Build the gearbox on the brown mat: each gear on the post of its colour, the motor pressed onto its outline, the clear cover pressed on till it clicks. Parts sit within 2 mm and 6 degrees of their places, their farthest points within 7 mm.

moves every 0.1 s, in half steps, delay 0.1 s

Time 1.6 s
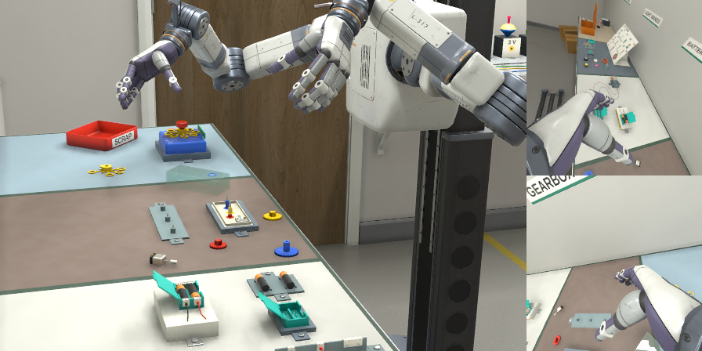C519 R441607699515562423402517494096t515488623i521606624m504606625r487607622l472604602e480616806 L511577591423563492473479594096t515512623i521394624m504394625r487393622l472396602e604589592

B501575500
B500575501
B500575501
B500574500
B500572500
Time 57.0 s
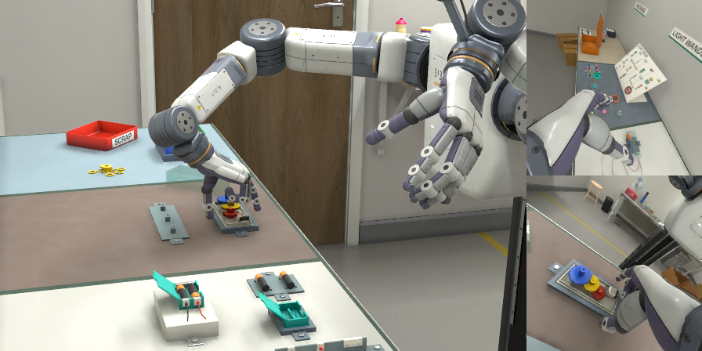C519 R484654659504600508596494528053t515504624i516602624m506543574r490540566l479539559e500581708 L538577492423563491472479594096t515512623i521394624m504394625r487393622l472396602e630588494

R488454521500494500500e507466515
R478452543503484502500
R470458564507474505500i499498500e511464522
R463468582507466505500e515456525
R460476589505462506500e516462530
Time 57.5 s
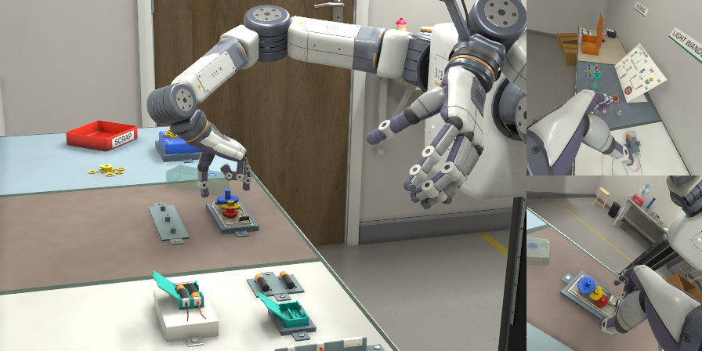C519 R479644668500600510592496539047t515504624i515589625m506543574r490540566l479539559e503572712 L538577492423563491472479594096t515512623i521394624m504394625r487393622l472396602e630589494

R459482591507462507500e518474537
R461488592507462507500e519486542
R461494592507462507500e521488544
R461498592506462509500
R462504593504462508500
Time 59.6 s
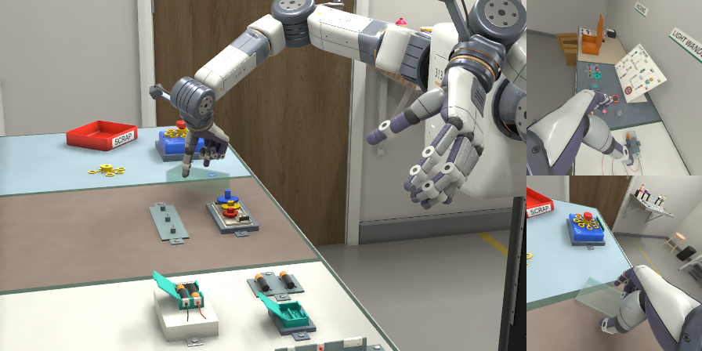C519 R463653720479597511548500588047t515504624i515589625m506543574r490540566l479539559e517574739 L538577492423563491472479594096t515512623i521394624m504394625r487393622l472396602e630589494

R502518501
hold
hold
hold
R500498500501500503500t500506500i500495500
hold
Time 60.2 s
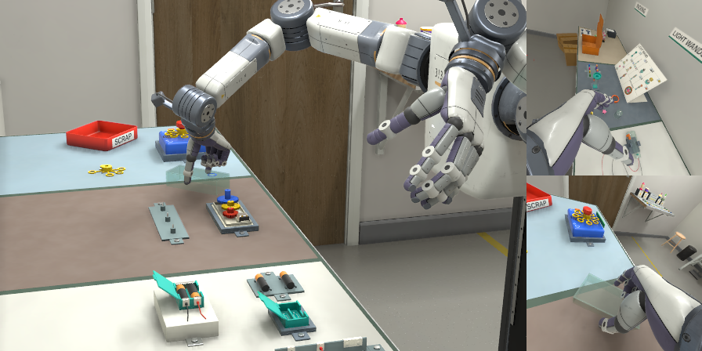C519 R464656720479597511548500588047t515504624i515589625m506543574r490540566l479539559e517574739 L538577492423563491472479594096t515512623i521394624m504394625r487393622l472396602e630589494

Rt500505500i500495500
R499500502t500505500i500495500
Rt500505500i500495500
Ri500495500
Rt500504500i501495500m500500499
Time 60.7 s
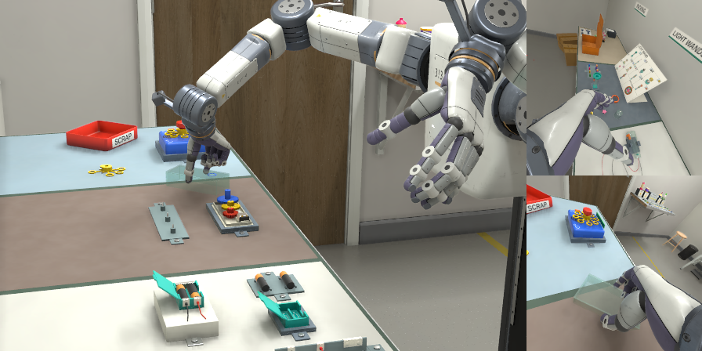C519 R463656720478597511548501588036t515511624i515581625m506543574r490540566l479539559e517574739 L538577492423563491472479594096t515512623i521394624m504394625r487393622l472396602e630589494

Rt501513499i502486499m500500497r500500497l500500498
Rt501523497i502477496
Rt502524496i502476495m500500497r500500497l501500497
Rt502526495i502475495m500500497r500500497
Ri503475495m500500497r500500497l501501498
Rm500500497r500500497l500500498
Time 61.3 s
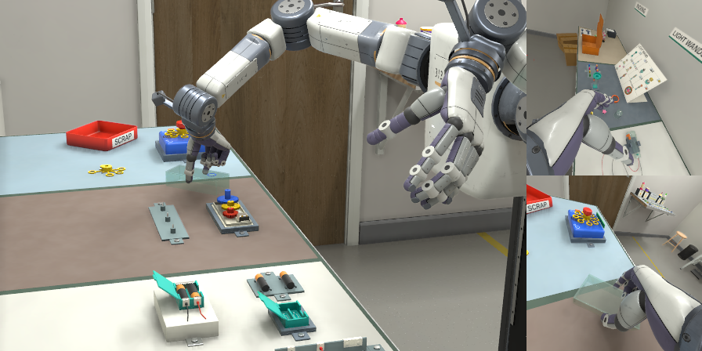C519 R463656720478597511548501588034t515513624i515580625m506543570r490540562l479539556e517574739 L538577492423563491472479594096t515512623i521394624m504394625r487393622l472396602e630589494

Rm500500497r500500497l500500498
hold
R500494500m500500497r500501498l500501498
R500486500
R501474496500494500500
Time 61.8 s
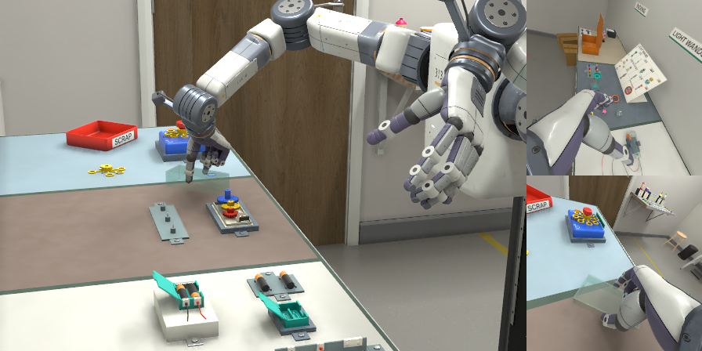C519 R463656720478597511548501588034t515513624i515580625m506543565r491541558l479540552e518574739 L538577492423563491472479594096t515512623i521394624m504394625r487393622l472396602e630589494

R505464489500486500500m500501498r499501498l500501499
R509460484500476500500
R509464480500468500500
R510470478500462500500r500502499l500501499
R511478476500460500500
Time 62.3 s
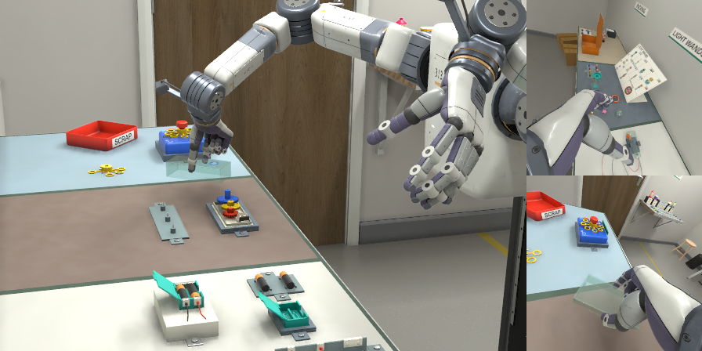C519 R465648717476597507532501595034t515513624i515580625m506544563r490542556l478541551e521571743 L538577492423563491472479594096t515512623i521394624m504394625r487393622l472396602e630589494

R511480476500460500500
R511482476500460500500
R511484474500460500500e521508522
R511486474500458500500e521514522
R511486474500460500500
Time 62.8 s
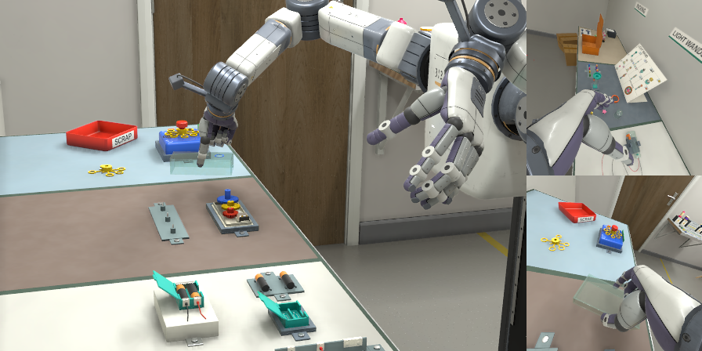C519 R467643710475597499499500600034t515513624i515580625m506544563r490543556l478542550e527572748 L538577492423563491472479594096t515512623i521394624m504394625r487393622l472396602e630589494

R511486474500460500500
R512486472500460500500
R512488472500458500500e524514521
R512490472500458500500e524518521
R512492472500460500500
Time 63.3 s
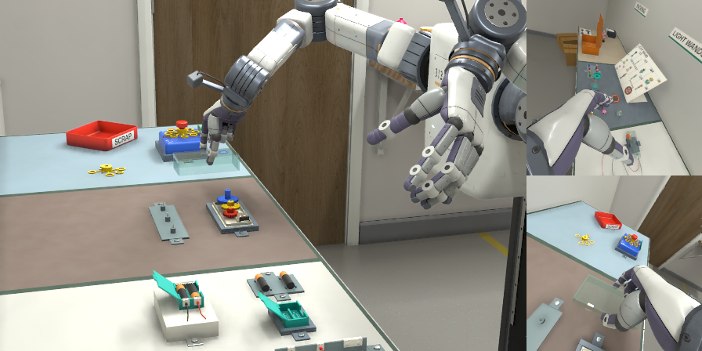C519 R470640703477597491465500594034t515513624i515580625m506544563r490543556l478542550e532574753 L538577492423563491472479594096t515512623i521394624m504394625r487393622l472396602e630589494

R512492472499460502500
R512492472499460502500
R512494472500460500500
R513494470500460500500
R512496469500460500500
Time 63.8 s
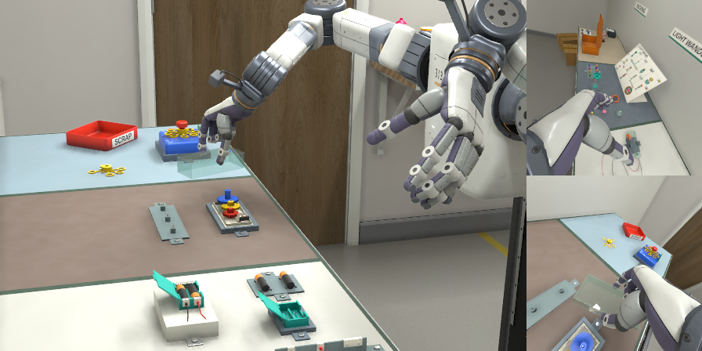C519 R473638696481597484437500577034t515513624i515580625m506544563r490543556l478542550e537576757 L538577492423563491472479594096t515512623i521394624m504394625r487393622l472396602e630589494

R512496469500460500500
R512498469500460500500
R513498470500460500500
R513500470498458499500
R510500471497458501500
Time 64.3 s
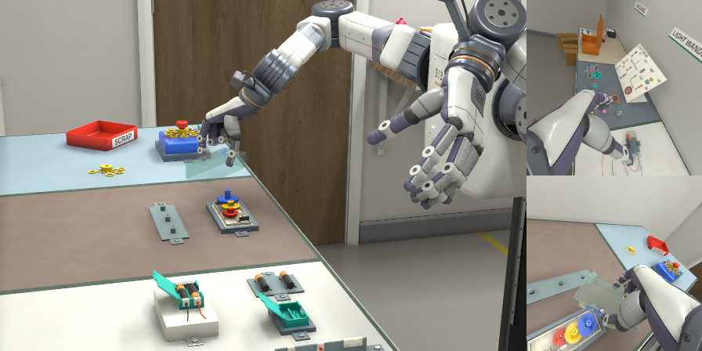C519 R476638689487597479414500552034t515513624i515580625m506544563r490543556l478542550e542579760 L538577492423563491472479594096t515512623i521394624m504394625r487393622l472396602e630589494

R510502471499460502500
R512502469500460500500
R512504469500460500500
R512506469500460500500t503526495i502475495m500501500
R512508472500460500500
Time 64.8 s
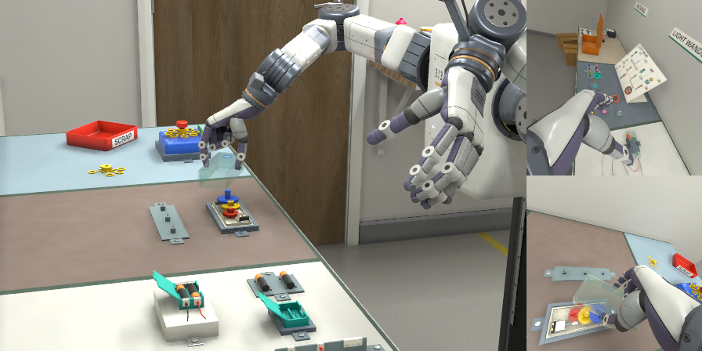C519 R479638681495597476402500520034t515513624i515580625m506544563r490543556l478542550e545581761 L538577492423563491472479594096t515512623i521394624m504394625r487393622l472396602e630589494

R510510471500460500500
R510512471499460502500
R510516471498460499500
R511524474498464499500
R510534475500470500500
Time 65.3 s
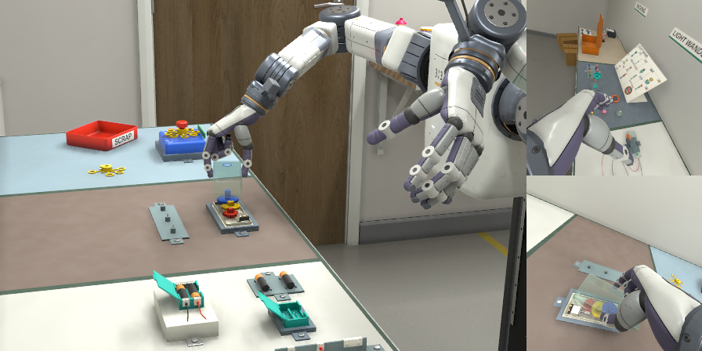C519 R482641674503597475401500486035t517513624i515580625m506545563r490543556l478542550e545581761 L538577492423563491472479594096t515512623i521394624m504394625r487393622l472396602e630589494

R508542481500480500500
R505542489500490500500
R501532496
R500520500
Rt500526495
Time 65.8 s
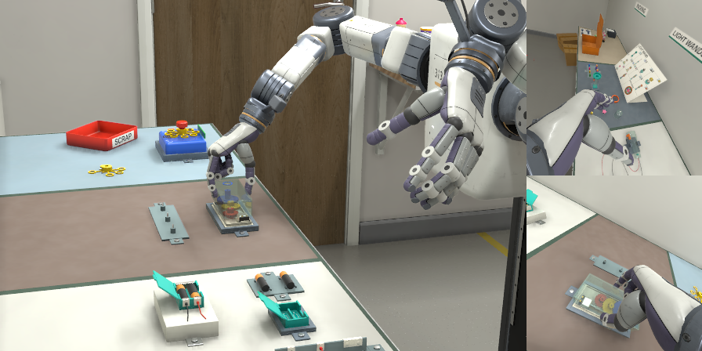C519 R483650671506597476403500475035t517513624i515580625m506545563r490543556l478542550e542582760 L538577492423563491472479594096t515512623i521394624m504394625r487393622l472396602e630589494

hold
R499500502
hold
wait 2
R501500498500498500500
R501502498499498497500
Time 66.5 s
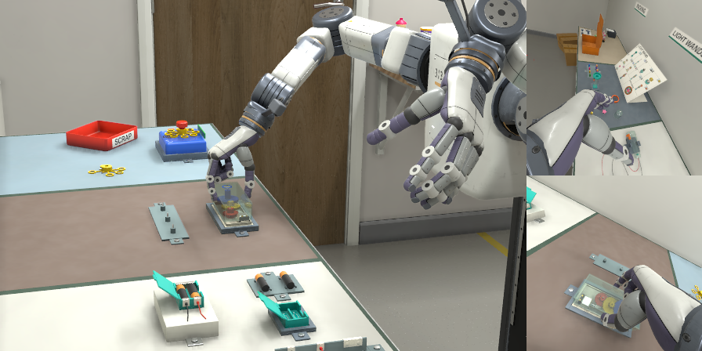C519 R483651671506597476403500475035t515513624i515580625m506545563r490543556l478542550e542582760 L538577492423563491472479594096t515512623i521394624m504394625r487393622l472396602e630589494

R501504498499498497500
R500508500
R500510500
R500510500
R498508499
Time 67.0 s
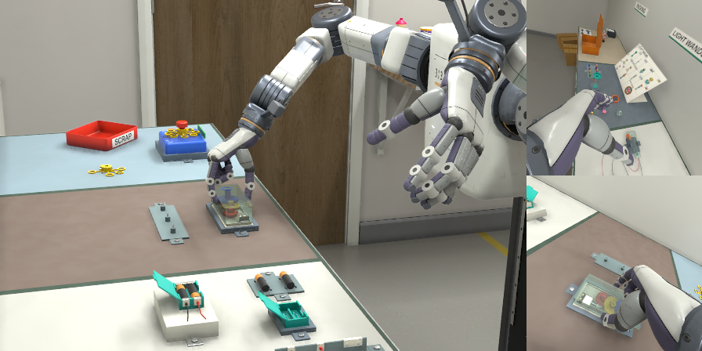C519 R483652671508597476404501474035t516513624i515580625m506545563r490543556l478542550e541582760 L538577492423563491472479594096t515512623i521394624m504394625r487393622l472396602e630589494

R498506499
R500504500
hold
hold
hold
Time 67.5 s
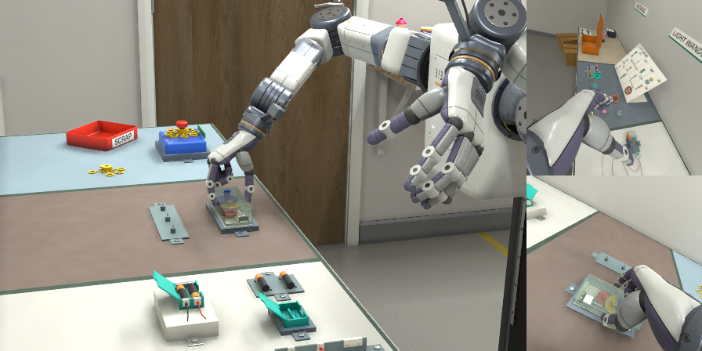C519 R483653671507597476404501474035t515513624i515580625m506545563r490543556l478542550e541582760 L538577492423563491472479594096t515512623i521394624m504394625r487393622l472396602e630589494

R499498502
R501496503
R501500503
R500502500
R500504500
hold
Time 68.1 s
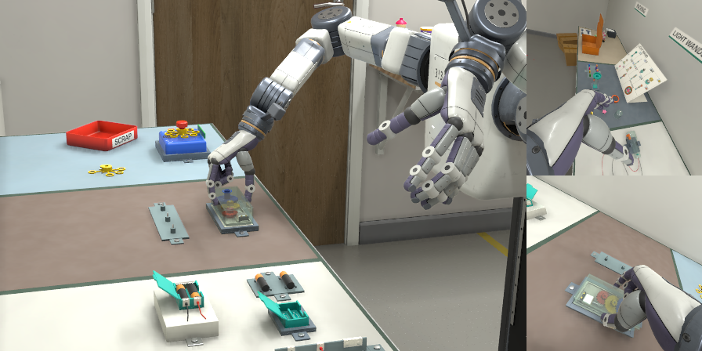C519 R483653671507597476404501474035t515513624i515580625m506545563r490543556l478542550e541582760 L538577492423563491472479594096t515512623i521394624m504394625r487393622l472396602e630589494

hold
R499514502501500498500
R499524504
R500536507502500497500
R499546509503500495500
R499548509
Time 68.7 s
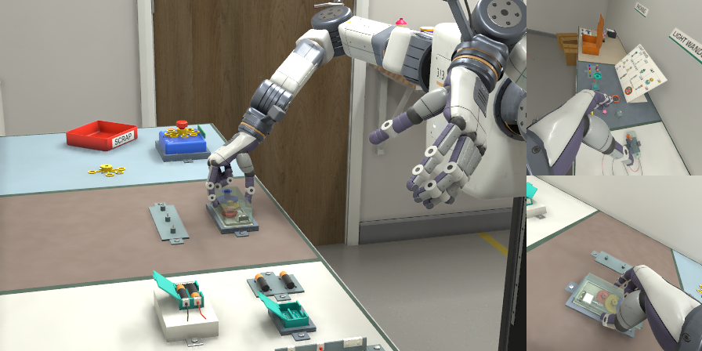C519 R483656671508597476404501473035t517513624i515580625m506545563r490543556l478542550e540583759 L538577492423563491472479594096t515512623i521394624m504394625r487393622l472396602e630589494

R500540507503502495500
R502532508
hold
hold
hold
hold
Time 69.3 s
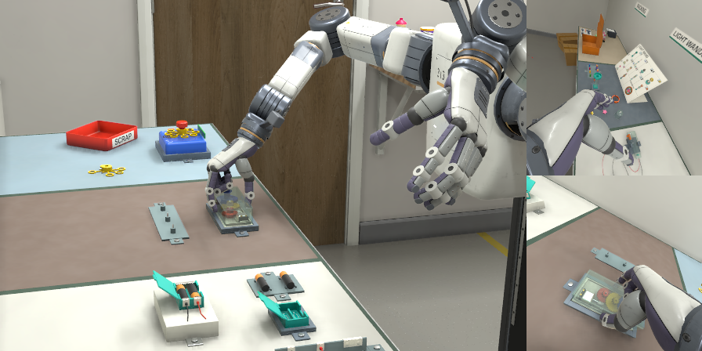C519 R483657671507597477404501473035t517512624i515579625m506545563r490543556l478542550e540583759 L539577492423563491472479594096t515512623i521394624m504394625r487393622l472396602e630589494

R502534508t501535492i504467491
R502536508t501537491i504465490
R500544510
R502554511501502491500e489514495
R502554511e491514496
R501554513e490512493
Re490508493
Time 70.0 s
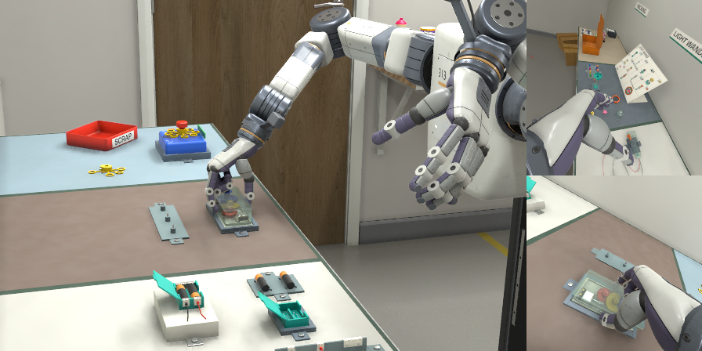C519 R483657671507597477404500473035t518512624i516578625m506545562r490543556l478542550e540584759 L539577492422563492473479594096t515512623i521394624m504394625r487393622l472396602e630589494

hold
hold
R503532507500502493500
R503512502499502494500
R503500499498502496500
R504492498497502498500
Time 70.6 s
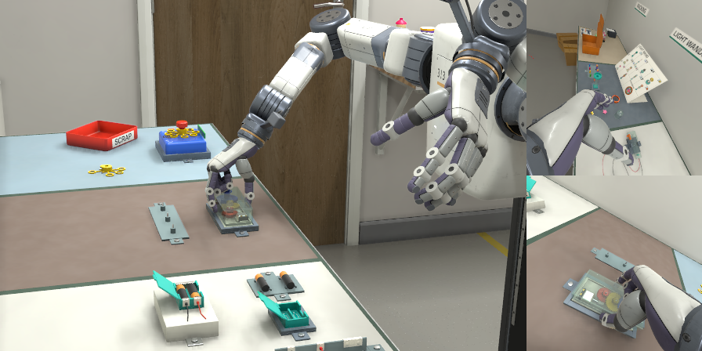C519 R483657671507597477404501473035t518512624i516578625m506545562r490543556l478542550e540584759 L538578492423563492472479594096t515512623i521394624m504394625r487393622l472396602e630589494

R504488498
R501486498
hold
R500496500
hold
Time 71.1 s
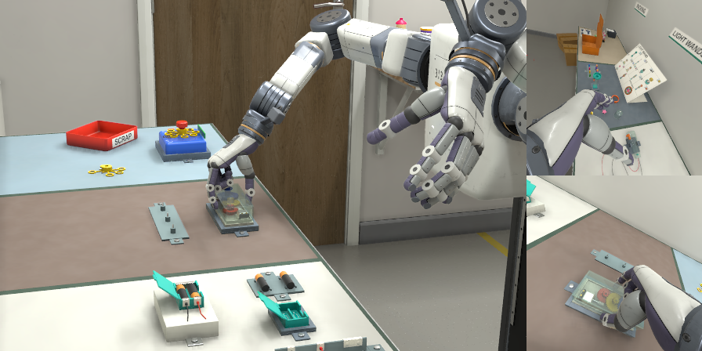C519 R483655671508597476403501474035t517512624i516579625m506545563r490543556l478542550e541584760 L538577492423563491472479594096t515512623i521394624m504394625r487393622l472396602e630588494

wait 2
R500504500t501520497i502482497
R500506500t500499500i500499500
R500506500t500498500i500502500
Rt500496500i500504500
Rt500491499i500510500m500499503r500499502l500499501
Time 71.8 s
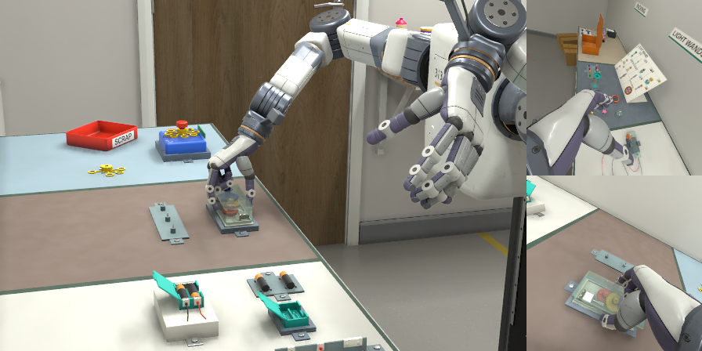C519 R483656671508597476403501474039t517510624i516581625m506545563r490543556l478542550e541584759 L538577492423563491472479594096t515512623i521394624m504394625r487393622l472396602e630589494

Rt499489500i500513500m500499506r500496504l501498505
R500492500t499494500i500507500m500500506r500499505l500499504
R503478499t499499500m500500506r500499503l500500504
R513456502m500499505r500501504l500499504
R525440503m500499504
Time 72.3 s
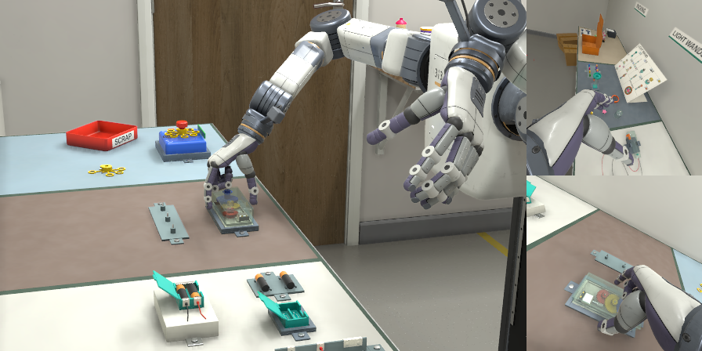C519 R484653671508597476403501474053t516501624i516592625m506544571r490541561l478541556e542584760 L538577492423563491472479594096t515512623i521394624m504394625r487393622l472396602e630589494

R539434507r500501503l501499503
R546440507t500501500r500500502
R540454506500498500500
R527470504r500499501
R513486502r500499501
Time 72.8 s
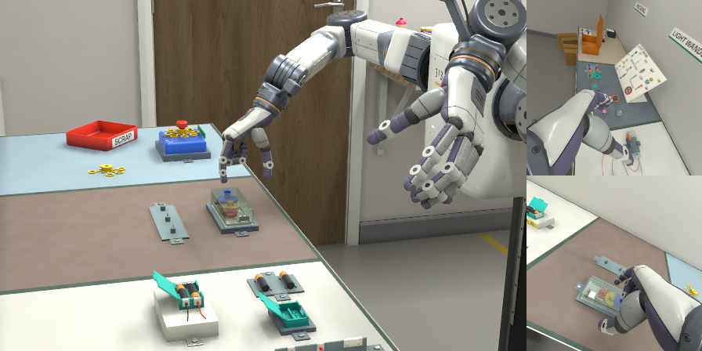C519 R492640672507597476404501474051t515502624i516592625m506544574r490541565l479539559e551584765 L538577492423563491472479594096t515512623i521394624m504394625r487393622l472396602e630589494

hold
hold
hold
hold
hold
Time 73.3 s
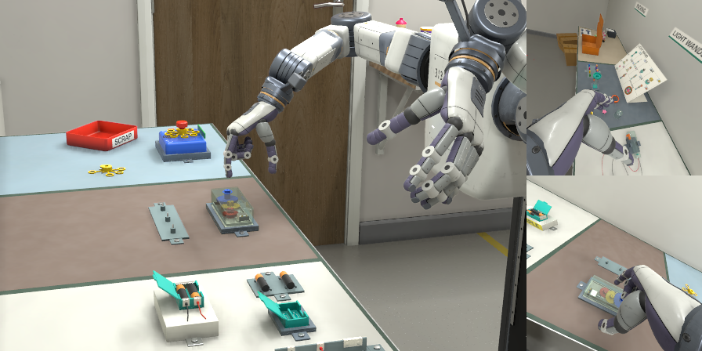C519 R493639673508597476404501473051t515502624i516592625m506544574r490540566l479539559e552585765 L538577492423563491472479594096t515512623i521394624m504394625r487393622l472396602e630589494

hold
hold
hold
hold
hold
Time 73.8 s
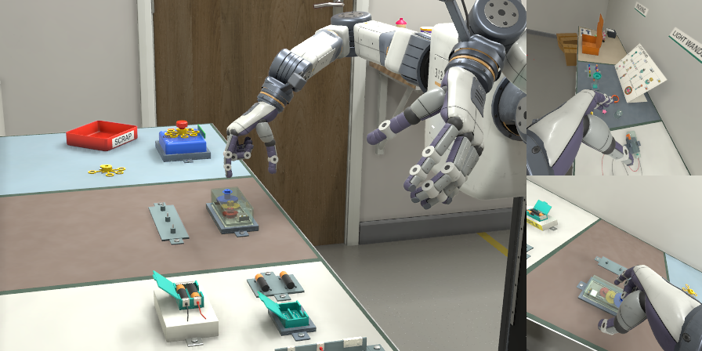C519 R493639673508597476404501473051t515502624i516592625m506544574r490540566l479539559e552585765 L538577492423563491472479594096t515512623i521394624m504394625r487393622l472396602e630589494

done
